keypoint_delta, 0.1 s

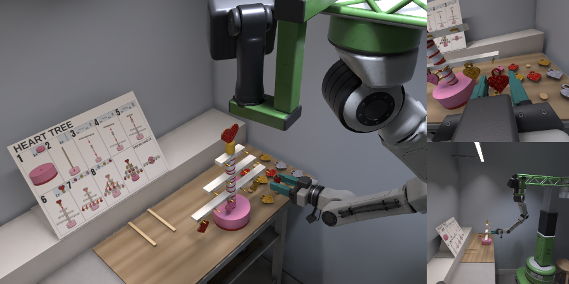R 178 865 973, -78 10 62, 62 3 78, 43. Base. Camera 962, -3 58 81, 100 4 0

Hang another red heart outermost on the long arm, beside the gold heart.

R499514495504462505496459496
